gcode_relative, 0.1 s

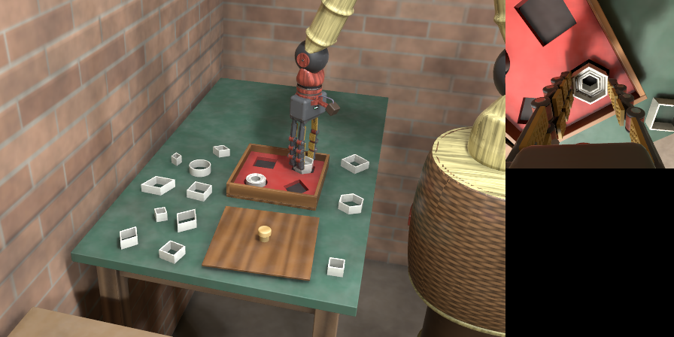R 503 -136 856, 0 0 -100, -39 -92 0, 48. Base. Camera 154 1202 1601, 30 -81 -50, -93 -36 2

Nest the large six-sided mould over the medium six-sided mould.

G91 G1 X0.5 Y0.2 Z-2.8 A0.0 B0.0 C0.0 S40.5
